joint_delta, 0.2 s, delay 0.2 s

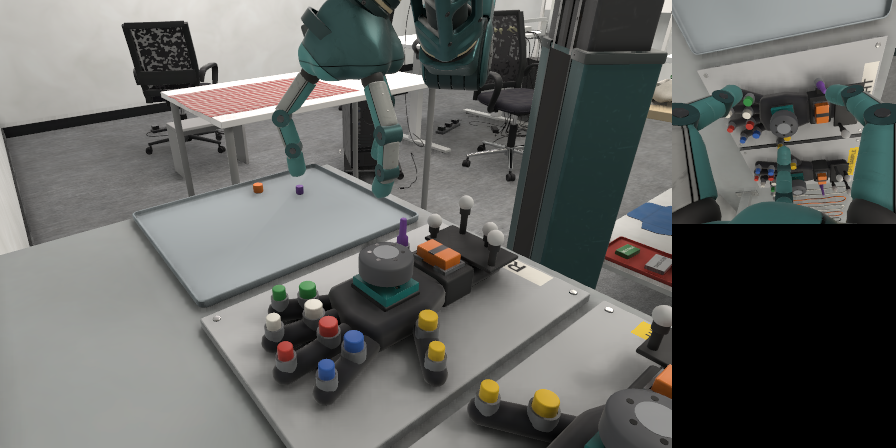R joints -75 27 106 -41 -112 -131, 252 394 163, 0 0 -100, -100 -6 0, 99, tips 0 -58 152, 50 29 152, -50 29 153. Torso joints 717. Base. Camera 211 845 332, 12 -88 -47, -99 -12 -3

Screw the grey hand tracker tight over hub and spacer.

R618432660586510322501t500500500i501500500m499500500 B500500500
